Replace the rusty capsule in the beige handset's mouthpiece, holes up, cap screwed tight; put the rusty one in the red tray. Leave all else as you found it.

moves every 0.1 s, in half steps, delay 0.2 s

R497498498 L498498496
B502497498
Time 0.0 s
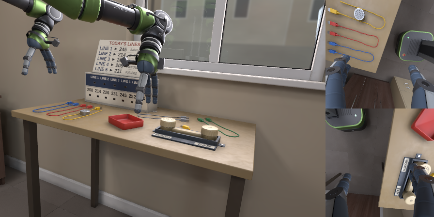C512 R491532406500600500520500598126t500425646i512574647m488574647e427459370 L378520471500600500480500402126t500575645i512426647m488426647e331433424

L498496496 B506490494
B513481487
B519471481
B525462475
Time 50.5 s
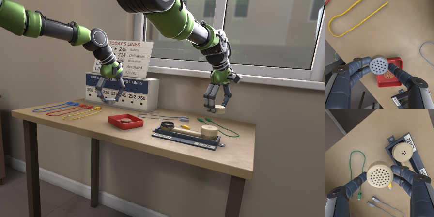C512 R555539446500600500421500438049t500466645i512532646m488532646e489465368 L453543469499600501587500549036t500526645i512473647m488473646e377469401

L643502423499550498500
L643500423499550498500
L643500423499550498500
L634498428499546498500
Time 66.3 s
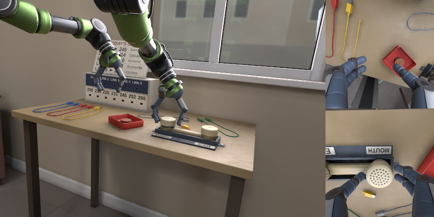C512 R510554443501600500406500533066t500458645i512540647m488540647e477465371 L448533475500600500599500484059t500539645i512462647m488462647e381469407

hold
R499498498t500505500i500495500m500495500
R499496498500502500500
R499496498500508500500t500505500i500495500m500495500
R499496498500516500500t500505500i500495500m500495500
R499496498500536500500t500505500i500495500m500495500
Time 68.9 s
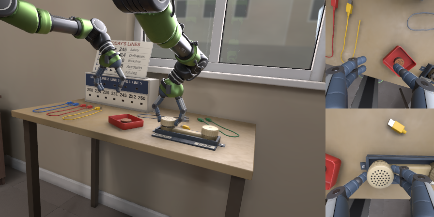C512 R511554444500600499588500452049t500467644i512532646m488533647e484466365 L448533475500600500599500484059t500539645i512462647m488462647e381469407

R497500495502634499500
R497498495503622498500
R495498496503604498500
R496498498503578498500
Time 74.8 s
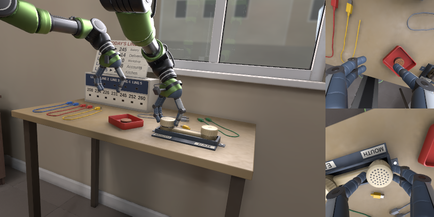C512 R510554443501600501431500572054t500463645i512534647m488533647e480462381 L448533475500600500599500484059t500539645i512462647m488462647e381469407

R499496498498638501500
R499496498498638501500t500527492i500479495m500479495
R499496498498638501500
R499498498500638500500
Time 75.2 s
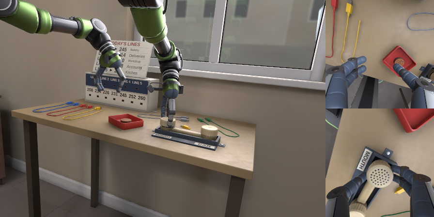C512 R510554443501600500503500600050t500466645i512532646m488532647e487457389 L448533475500600500599500484059t500539645i512462647m488462647e381469407

R501498497500638500500
R500498496500638500500
R500498496501638502500
R498498497501638502500
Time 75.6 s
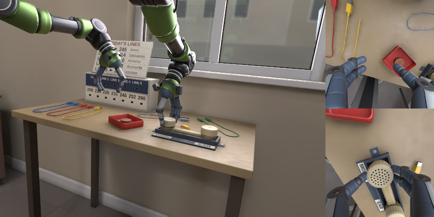C512 R510554444501600500567500574050t500466645i512533646m488532647e490457387 L448533475500600500599500484059t500539645i512462647m488462647e381469407

R498498497501638502500
R498498497501638502500
R498498497501638502500
R498498497501638502500
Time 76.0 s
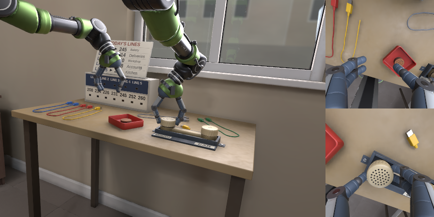C512 R510554444500600499600500504049t500466645i512533646m488532647e489462376 L448533475500600500599500484059t500539645i512462647m488462647e381469407

R498498497502638499500
R498500497502640499500
R498500497502636499500
R498500497502624499500
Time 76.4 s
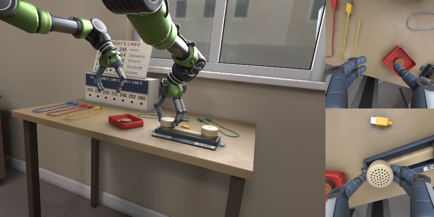C512 R510554443499600499572500431049t500466645i512533646m488532647e482467362 L448533475500600500599500484059t500539645i512462647m488462647e381469407

R498500497502606499500
R497498499503580498500
R497498499502556496500
R497498499501532497500
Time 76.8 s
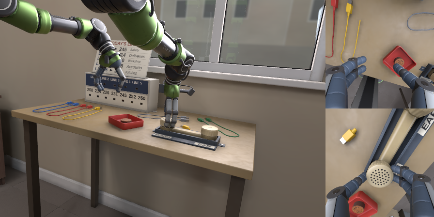C512 R510554443498600500501500400049t500466645i512532646m488532647e475469352 L448533475500600500599500484059t500539645i512462647m488462647e381469407

hold
hold
hold
hold
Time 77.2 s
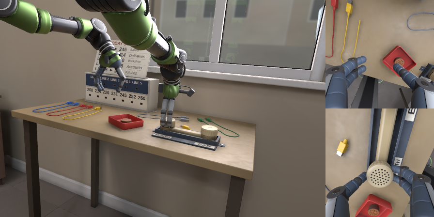C512 R510554443499600501482500402049t500466645i512533646m488532647e474469351 L448533475500600500599500484059t500539645i512462647m488462647e381469407

Rt500520495i500484496m500484496
Rt500507499i500494499m500494499
R499498498500496500500t500499500i500501500m500501500
R498498497500490500500t500498500i500502500m500502500
R498498497500470500500t500497500i500503500m500503500
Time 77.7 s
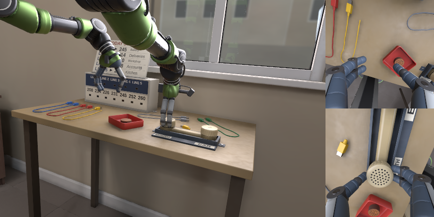C512 R510554443499600500482500402051t500465645i512533646m488533647e474469351 L448533475500600500599500484059t500539645i512462647m488462647e381469407

R498500497499448498500t500497500i500504500m500504500
R501500497500418500500t500494500i500506500m500507500
R502498499500396500500t500494500m500505500
R501498502503378501500i500503500
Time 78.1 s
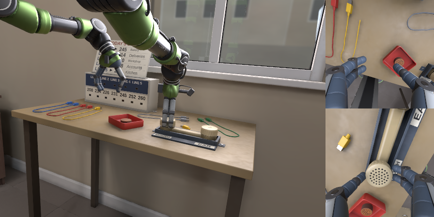C512 R510554443500600499508499400060t500461645i512537647m488537647e475469353 L448533475500600500599500484059t500539645i512462647m488462647e381469407

R499496503503368501500t500499501
R499498503503362501500t500501501
R500496500501360502500t500502500
R500498500499360503500
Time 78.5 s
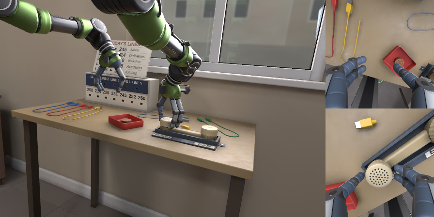C512 R510554443500600500565500424067t500457645i512540647m488540647e479468359 L448533475500600500599500484059t500539645i512462647m488462647e381469407

R499496498498360501500
R497498499498360501500
R497498499498360501500
R497496499498360501500
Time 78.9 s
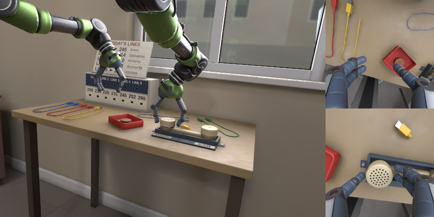C512 R510554443500600500600500495065t500459645i512540647m488540647e487464372 L448533475500600500599500484059t500539645i512462647m488462647e381469407

R499496498498360501500
R498496497498360501500
R496498498498362501500
R496498498500362500500
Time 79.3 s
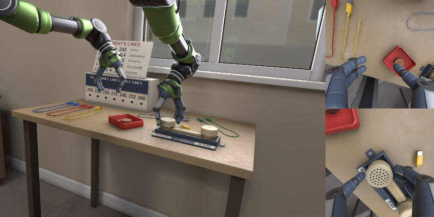C512 R510554443500600500572500569065t500459645i512540647m488540647e491458385 L448533475500600500599500484059t500539645i512462647m488462647e381469407

R497498499499362498500
R498498497499360498500
R498498497499360498500
R498498497499360498500
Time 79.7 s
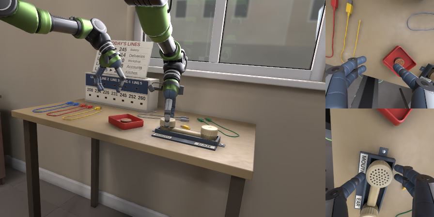C512 R510554444500600500501500600065t500459645i512540647m488540647e487457389 L448533475500600500599500484059t500539645i512462647m488462647e381469407

R498498497499362498500
R500496496499372498500
R500498496499388498500
R501498497500414500500
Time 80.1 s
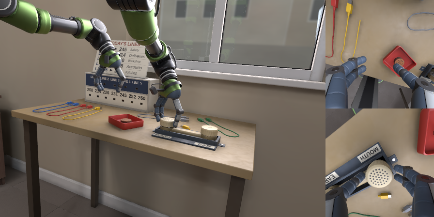C512 R510554444500600500428500570065t500459645i512540647m488540647e480462381 L447533475500600500599500484059t500539645i512462647m488462647e381469407

R501498497502438499500
R499498498502464499500
hold
hold
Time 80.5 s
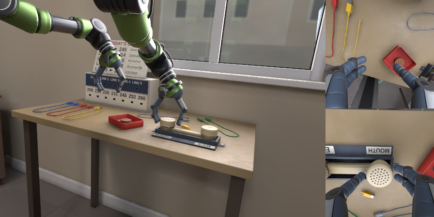C512 R510554443500600500404500527065t500459645i512540647m488540647e477465371 L448533475500600500599500484059t500539645i512462647m488462647e381469407

hold
Rt500503500i500497500m500497500
Rt500505500i500495500m500495500
R501498497500502500500
R501498497500506500500t500505500i500495500m500495500
R499498498500510500500t500505500i500495500m500495500
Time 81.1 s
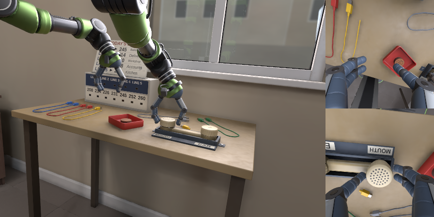C512 R510554443501600500403501523059t500461645i512537647m488537647e476466369 L448533475500600500599500484059t500539645i512462647m488462647e381469407

R499498498500516500500t500500501i500495500m500495500
R499498498500532500500t500499500i500499500m500499500
R499498498500552500500t500510498i500494499m500493499
R500500500500584500500t500522495i500487498m500486497
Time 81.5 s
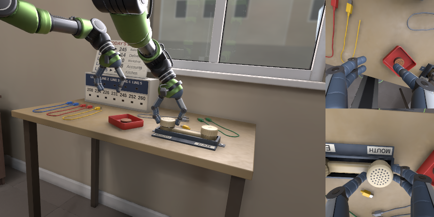C512 R510554443501600500404501528054t500463646i512534647m488534647e476466369 L448533475500600500599500484059t500539645i512462647m488462647e381469407

R500500500500610500500t500529492i500480495m500479495
R500498500500628500500t500526492
R500498500500636500500t500527492i500480495m500477494
R502498499498638501500t500526492
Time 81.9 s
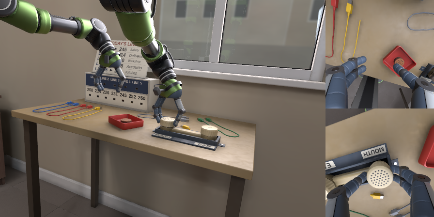C512 R510554443501600501423500564050t500466645i512531646m488533647e479463377 L448533475500600500599500484059t500539645i512462647m488462647e381469407

R502498499498640501500
R502498496498640501500
R502498496498640501500
R502498496499640503500
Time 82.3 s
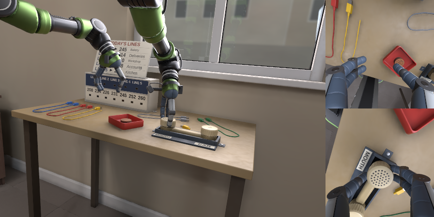C512 R510554444501600500501500600049t500467645i512531646m488533647e487456389 L447533475500600500599500484059t500539645i512462647m488462647e381469407

R500498496501640502500
R500498496501640502500
R500498496500640500500
R500500496501640502500
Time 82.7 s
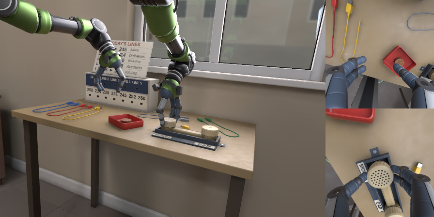C512 R510554444501600500566500575049t500467645i512531646m488533647e490457388 L448533475500600500599500484059t500539645i512462647m488462647e381469407

R500500496501640502500
R499500494501640502500
R497500495501638502500
R497500495501626502500
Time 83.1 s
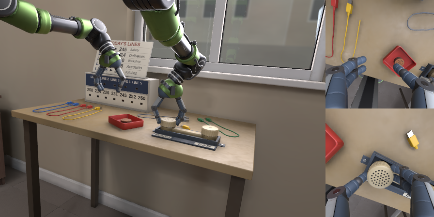C512 R510554444501600499600500505049t500467645i512531646m488534647e489462376 L448533475500600500599500484059t500539645i512462647m488462647e381469407

R496500493503610501500
R494500494503584501500
R495500496503562501500
R495500496500548500500
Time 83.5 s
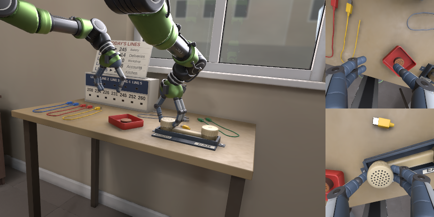C512 R511554444500600499577500437049t500467645i512532646m488534647e483466364 L448533475500600500599500484059t500539645i512462647m488462647e381469407

R497500495500544500500
R497500495500542500500
R497500495502540499500
R495500496501536497500
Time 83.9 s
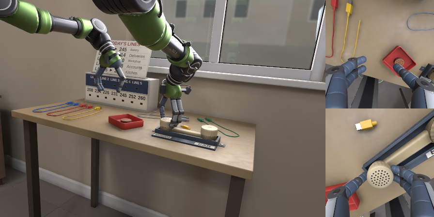C512 R510554444499600500553500415049t500467645i512531646m488534647e479468359 L448533475500600500599500484059t500539645i512462647m488462647e381469407

R495500496499534498500
R495500496500530500500
R495500496500528500500
R495500496500524500500
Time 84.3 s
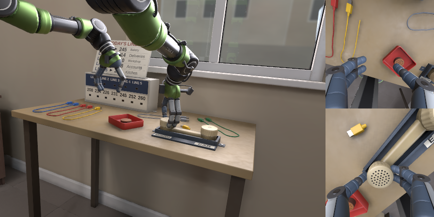C512 R510554444499600500534501406049t500467645i512531646m488534647e477468356 L448533475500600500599500484059t500539645i512462647m488462647e381469407

R495500496500520500500
hold
hold
R499498498500500500500
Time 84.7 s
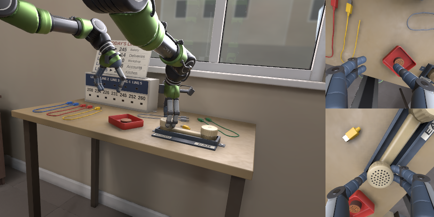C512 R510554444499600501521501402049t500467645i512531646m488534647e476469354 L448533475500600500599500484059t500539645i512462647m488462647e381469407

hold
hold
hold
hold
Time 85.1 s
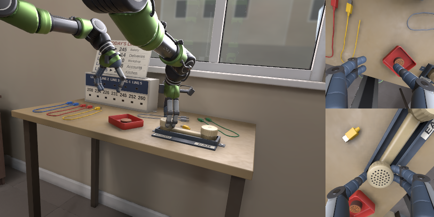C512 R510554444499600501522501402049t500467645i512532646m488533647e476469354 L448533475500600500599500484059t500539645i512462647m488462647e381469407

Rt500522494i500482496m500480495
R497498499500502496500t500509499i500492499m500491499
Rt500499500i500501500m500501500
Rt500498500i500502500m500502500
Rt500497500i500503500m500503500
R499494498500502500500t500497500i500503500m500504500
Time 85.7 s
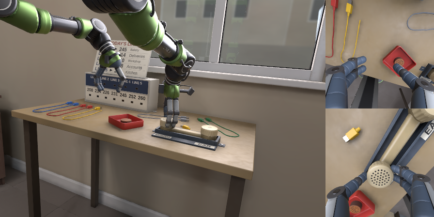C512 R510554444500600500522500402051t500466645i512532647m488534647e476468354 L448533475500600500599500484059t500539645i512462647m488462647e381469407

R501478497t500490500i500511500m500509500
R501460497t500485501i500516500m500514500
R506438491
R515426482t500492500
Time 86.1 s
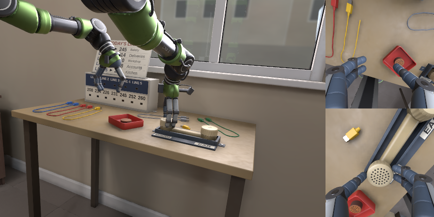C512 R510553444500600500521500402060t500461645i512537647m488539647e476469354 L448533475500600500599500484059t500539645i512462647m488462647e381469407

R531424462
R550432444i500501500
R565438426
R576442417
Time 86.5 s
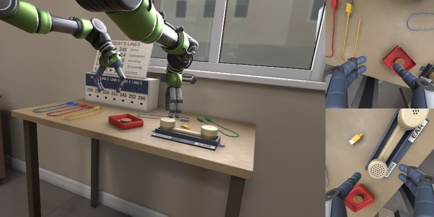C512 R513542441500600501521501402085t500449646i512550647m488550647e474469350 L448533475500600500599500484059t500539645i512462647m488462647e381469407

R574448418
R566456427
R549466442
R533476459
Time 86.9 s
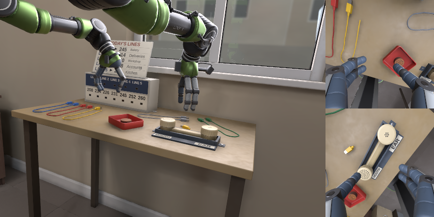C512 R524533428500600501521501402085t500448645i512551647m488550647e472469345 L448533475500600500599500484059t500539645i512462647m488462647e381469407

R519486477
R509492488
R502496496
hold
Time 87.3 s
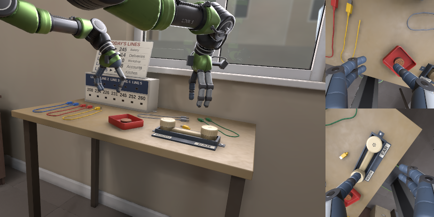C512 R531528420500600501521501402085t500448645i512551647m488550647e471469344 L448533475500600500599500484059t500539645i512462647m488462647e381469407

hold
hold
hold
hold
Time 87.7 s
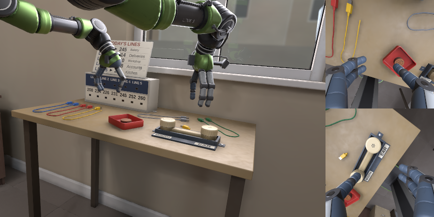C512 R531528420500600500521500402085t500448645i512551647m488550647e471469344 L448533475500600500599500484059t500539645i512462647m488462647e381469407

hold
hold
hold
hold
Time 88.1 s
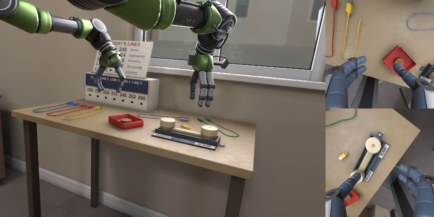C512 R531528420500600500521500402085t500448645i512551647m488550647e471469344 L448533475500600500599500484059t500539645i512462647m488462647e381469407

hold
hold
hold
hold
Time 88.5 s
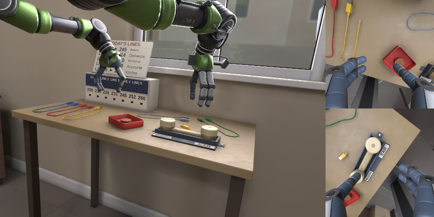C512 R531528420500600500521500402085t500448645i512551647m488550647e471469344 L448533475500600500599500484059t500539645i512462647m488462647e381469407

done
